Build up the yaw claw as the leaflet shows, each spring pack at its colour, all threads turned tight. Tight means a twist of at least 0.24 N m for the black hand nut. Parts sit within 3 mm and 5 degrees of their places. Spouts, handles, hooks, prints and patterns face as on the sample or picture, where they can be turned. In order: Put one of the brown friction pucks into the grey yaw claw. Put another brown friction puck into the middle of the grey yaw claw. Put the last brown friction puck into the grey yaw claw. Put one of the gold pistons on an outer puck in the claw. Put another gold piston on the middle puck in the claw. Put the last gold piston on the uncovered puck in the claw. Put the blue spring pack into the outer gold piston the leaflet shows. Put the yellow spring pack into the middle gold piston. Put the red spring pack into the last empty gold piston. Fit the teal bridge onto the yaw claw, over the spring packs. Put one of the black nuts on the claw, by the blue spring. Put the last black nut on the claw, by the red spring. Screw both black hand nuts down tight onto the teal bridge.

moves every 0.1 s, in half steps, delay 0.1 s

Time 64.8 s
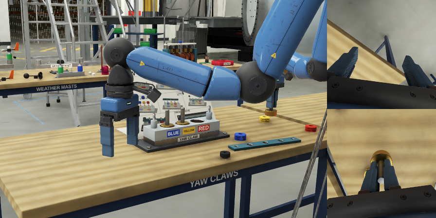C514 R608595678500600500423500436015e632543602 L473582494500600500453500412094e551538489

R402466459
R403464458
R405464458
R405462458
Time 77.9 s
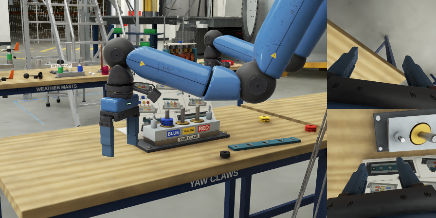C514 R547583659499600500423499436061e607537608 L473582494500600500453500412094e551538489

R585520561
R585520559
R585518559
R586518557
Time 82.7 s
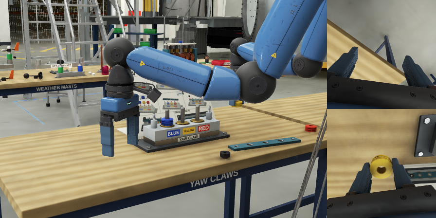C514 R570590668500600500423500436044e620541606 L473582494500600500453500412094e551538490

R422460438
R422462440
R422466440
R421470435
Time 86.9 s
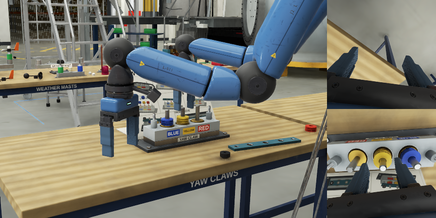C514 R517583624500600500423500436054e593532598 L473582494500600500453500412094e551538489

R601490509
R608510519
R607520525
R604522528
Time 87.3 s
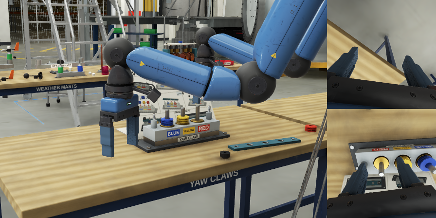C514 R537580626500600500423500436062e609540595 L473582494500600500453500412094e551538490

R602524531
R599522533
R600522535
R600522537
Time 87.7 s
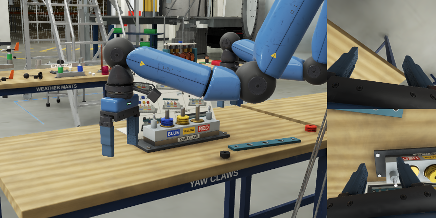C514 R560584633500600500423500436062e625544590 L473582494500600500453500412094e551538490

R600520537
R600520537
R600520537
R600520537
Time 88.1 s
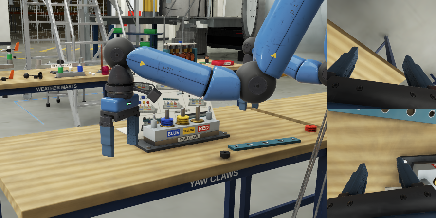C514 R582589641499600500423499436062e636545584 L473582494500600500453500412094e551538489

R599520539
R599518539
R601516538
R601516538
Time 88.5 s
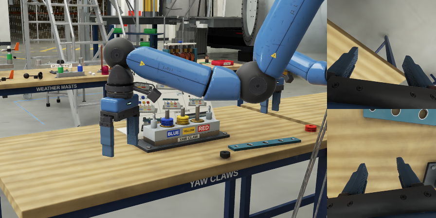C514 R604593649499600500423499436062e639545578 L473582494500600500453500412094e551538489

R602514536
R602512536
R602512536
R599512533
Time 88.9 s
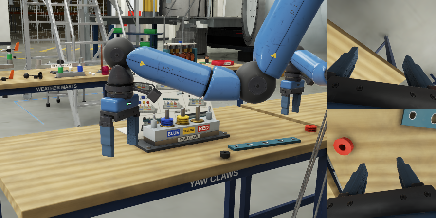C514 R626596657499600500423499436062e638545578 L473582494500600500453500412094e551538489

R587514530
R571518522
R546520516
R523518508
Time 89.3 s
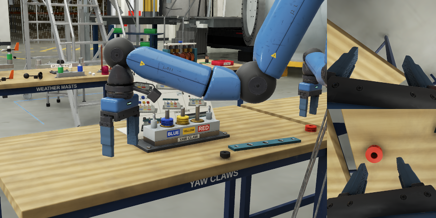C514 R645600663499600500423499436062e637545583 L473582494500600500453500412094e551538489

R509510504
hold
R500500500
hold
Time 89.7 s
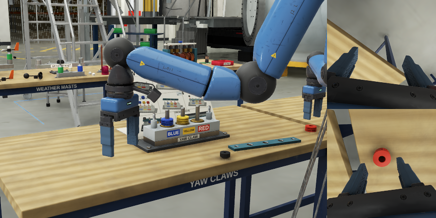C514 R649602664500600500423500436062e637545584 L473582494500600500453500412094e551538489

R500502500
R500516500
R499532497
R499540497
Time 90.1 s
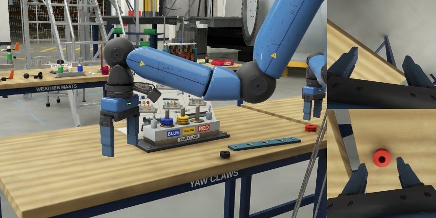C514 R649603664500600500423500436062e637545584 L473582494500600500453500412094e551538489

R500542500
R500534500
R500522500500500500460
R500512500500500500460
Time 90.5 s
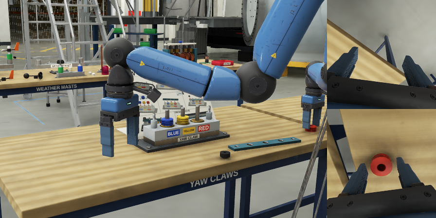C514 R648613663500600500423500436062e637545585 L473582494500600500453500412094e551538489

R500504500500500500460
hold
R500500500500500500460
R500500500502500501490
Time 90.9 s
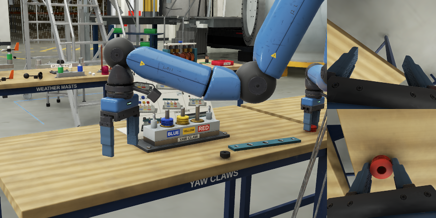C514 R648614663500600500423500436044e637545585 L473582494500600500453500412094e551538489

R500500500500500500490
R500500500500500500490
R502500501
hold
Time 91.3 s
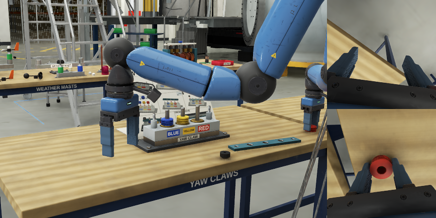C514 R648614663500600500423500436044e637545585 L473582494500600500453500412094e551538489

hold
hold
R496482498
R486464496
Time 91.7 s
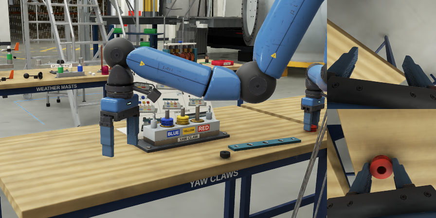C514 R648614663500600500423500436044e637545585 L473582494500600500453500412094e551538489

R455460493
R423462486
R406468481
R400472478
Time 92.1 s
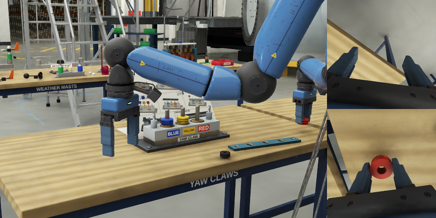C514 R636605661500600500423501436044e637545582 L473582494500600500453500412094e551538490

R399476477
R399476476
R399474476
R400470474
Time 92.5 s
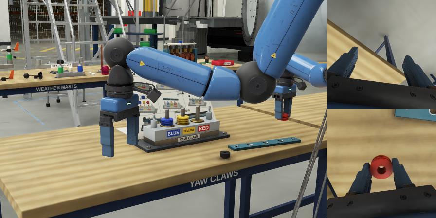C514 R614600656501600500423501436044e638545580 L473582494500600500453500412094e551538490

R401466472
R402464470
R404464469
R404464469
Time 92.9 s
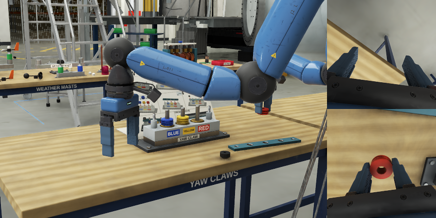C514 R593593650500600501423501436044e637545583 L473582494500600500453500412094e551538490

R402462470499502502500
R402464470
R404466471
R401466472
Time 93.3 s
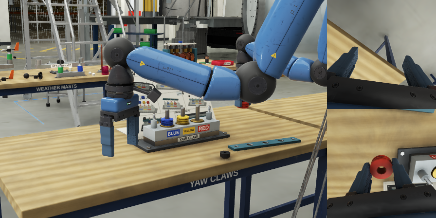C514 R571585643500600501423500436044e630545589 L473582494500600500453500412094e551538490

R399468476
R399472476
R399476477
R402482479
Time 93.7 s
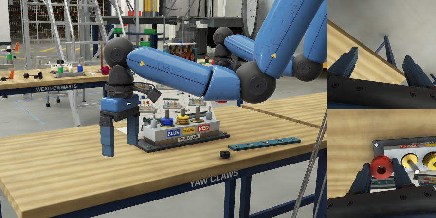C514 R549579638500600500423500436044e616542596 L473582494500600500453500412094e551538490

R414490482
R430498485
R456506492
R478510495
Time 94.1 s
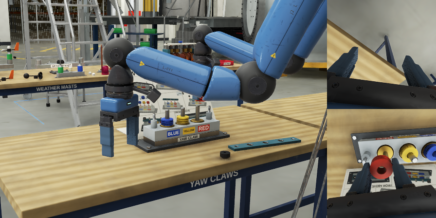C514 R531578634500600500423500436044e603537599 L472582494500600500453500412094e551538490

R493508497
hold
R502498501
hold
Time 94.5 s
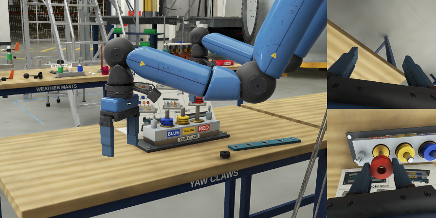C514 R530579633500600500423500436044e601536600 L473582494500600500453500412094e551538489

R500500500
R500506500
R502512501
R502516501
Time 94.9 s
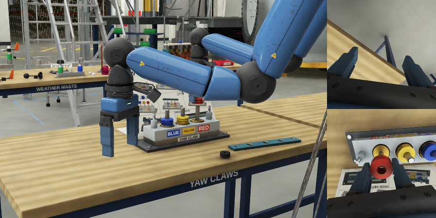C514 R530581634500600500423500436044e601536600 L473582494500600500453500412094e551538489

R502516501
R502520501
R500526500
R500532500
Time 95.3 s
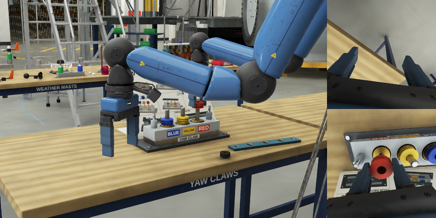C514 R530585634500600500423500436044e601536600 L473582494500600500453500412094e551538489

R500534500
R503532499
R503526499500500500500
R500522500
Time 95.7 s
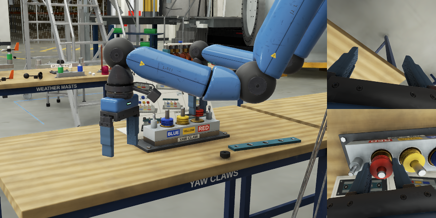C514 R530593634500600500423500436044e602537599 L473582494500600500453500412094e551538489

R500518500500500500510
R500512500
hold
hold
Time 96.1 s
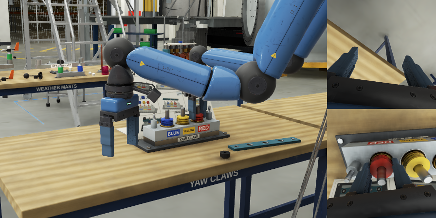C514 R530596634500600500423500436044e602537599 L473582494500600500453500412094e551538489

hold
hold
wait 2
R500482500
R502464496500498500507
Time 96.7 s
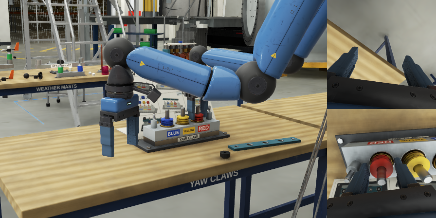C514 R530596634500600500423500436054e602537599 L473582494500600500453500412094e551538489

R510460482500494500500
R522466466500486500500
R534486458500474500500
R543508458500466500500
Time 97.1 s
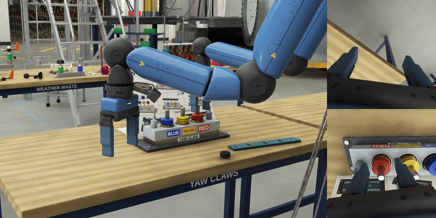C514 R533588629500600500428500430058e605538597 L473582494500600500453500412094e551538490

R550518465500464500500
R555518474498464499500
R558516482499464497500
R562514488501462498500
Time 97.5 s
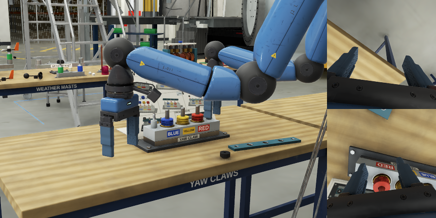C514 R544592622500600500450500413061e616542591 L473582494500600500453500412094e551538489

R563512490500462500500
R564510493500464500500
R563508495500464500500
R565506496500464500500
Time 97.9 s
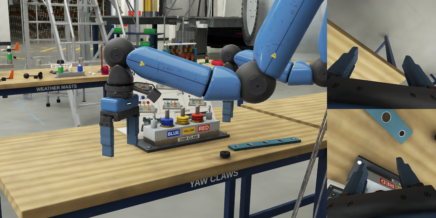C514 R558594620500600500477500403061e628545586 L473582494500600500453500412094e551538490

R563506495500464500500
R564506493501462498500
R565506491501462498500
R563508490500464500500
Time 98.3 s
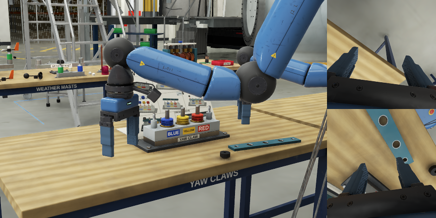C514 R572596618500600500505500400061e641545581 L473582494500600500453500412094e551538489

R561508490500464500500
R560510487500464500500
R553514488500470500500
R543518491501478498500
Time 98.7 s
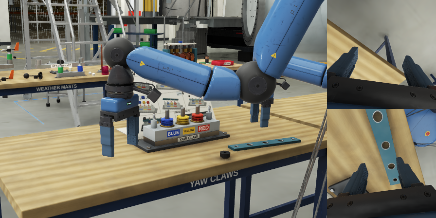C514 R586598616500600500532500405061e652544573 L473582494500600500453500412094e551538489

R528520495501488498500
R515520496
R505514498
R503504499500500500500
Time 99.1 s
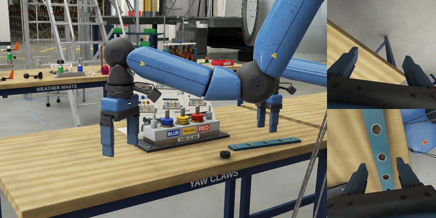C514 R591602615500600500540500408061e657542569 L473582494500600500453500412094e551538489

hold
hold
R498518499
R495536498
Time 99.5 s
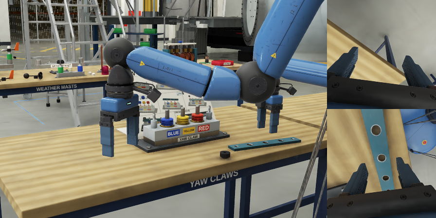C514 R591603614500600500540500408061e657542569 L473582494500600500453500412094e551538490

R496546498
R498548499
R500538500
R500524500500500500460
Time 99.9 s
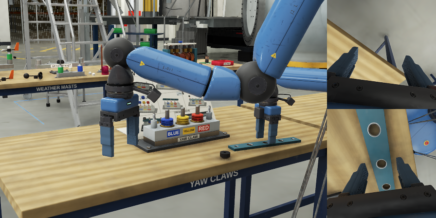C514 R591613614500600500540500408061e656542569 L473582494500600500453500412094e551538489

R500512500500500500460
R500506500500500500460
hold
R500498500500500500460
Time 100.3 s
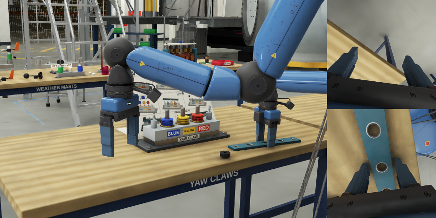C514 R591616614500600500540500408047e655543570 L473582494500600500453500412094e551538489

R500498500500500500460
R500498500500500500490
R500498500500500500490
R500498500500500500490
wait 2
R498478499
R493458497
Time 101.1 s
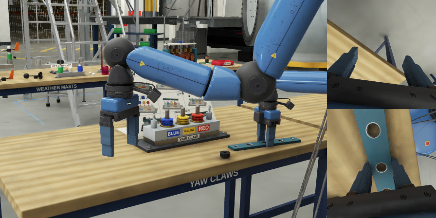C514 R591616614500600500540500408043e655543570 L473582494500600500453500412094e551538489

R467440490500502500500
R443426481499506502500
R427422477501508503500
R425426476500508500500
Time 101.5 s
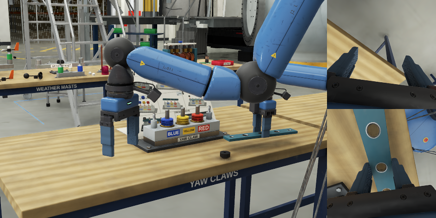C514 R584604612500600500537500407043e654543573 L473582494500600500453500412094e551538490

R431434478500506500500
R442446483499506502500
R460462487
R478474490
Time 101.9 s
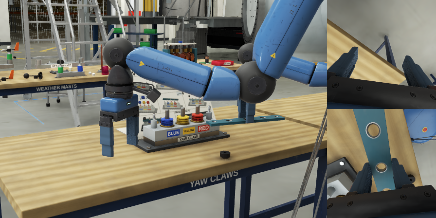C514 R569591608500600500532500405043e643545580 L472582494500600500453500412094e551538490

R492484494
hold
R500494500
hold
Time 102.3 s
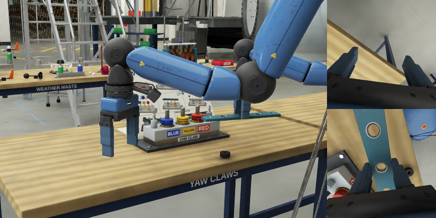C514 R566588606500600500532500405043e641545581 L473582494500600500453500412094e551538490

B501500501
B505497509
B512491524
B520485540
B527481551
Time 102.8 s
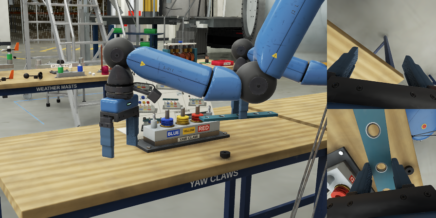C514 R563588606500600500535500406043e637545584 L473582491500600500455500410094e551538489

B531479557
B532479558
B529481553
B522485543
